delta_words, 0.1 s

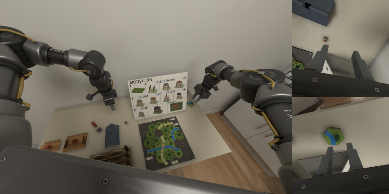R 384 598 472, -17 98 -5, 25 0 -97, 27. L -206 497 350, 0 100 0, -36 0 93, 51. Base. Head 9 50. Camera 673, 0 77 64, 100 0 0

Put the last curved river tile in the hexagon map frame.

R left 2 down 3 away 9 tipaway 1 cw 3 tipright 1 L right 0 B500500500 E499500
